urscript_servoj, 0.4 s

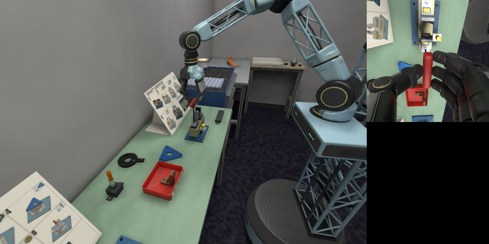R joints 40 38 58 97 -29 67 -145, 706 28 1117, -6 7 -100, -99 15 7, 12, tips 0 -19 176, 30 16 177, 0 16 177, -30 16 178. Torso joints 531. Camera 573 858 1511, 19 -82 -53, -98 -20 -4
servoj([0.6934, 0.6565, 1.0208, 1.6972, -0.5112, 1.1661, -2.5314])
rq_move(235)
set_thumb([0.000, -0.019, 0.176])
set_index([0.030, 0.016, 0.177])
set_middle([0.000, 0.016, 0.177])
set_ring([-0.030, 0.016, 0.178])
set_torso([0.531])

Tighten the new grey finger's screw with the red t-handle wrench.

servoj([0.6229, 0.5347, 0.8437, 1.7590, -0.3554, 1.0185, -1.8577])
rq_move(255)
set_thumb([0.000, 0.003, 0.166])
set_index([0.030, 0.002, 0.172])
set_middle([0.000, 0.006, 0.173])
set_ring([-0.030, 0.003, 0.172])
